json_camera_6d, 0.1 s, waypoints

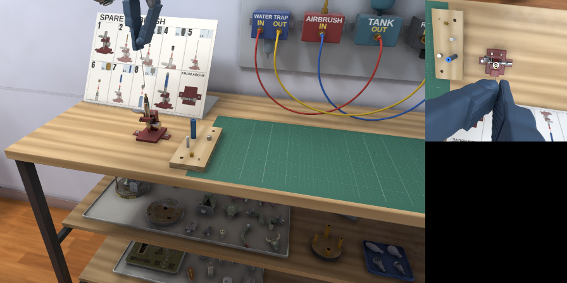R -168 -225 728, -1 87 50, -90 -22 37, 0. Camera 417, 1 -87 -50
{"arm": {"position": [-0.168, -0.225, 0.728], "rotation": [-0.428, 0.447, -0.786, -0.904, -0.217, 0.369], "gripper": 0.000}}

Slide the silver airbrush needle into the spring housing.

{"arm": {"position": [-0.167, -0.214, 0.733], "rotation": [-0.426, 0.445, -0.788, -0.905, -0.217, 0.366], "gripper": 0.000}}
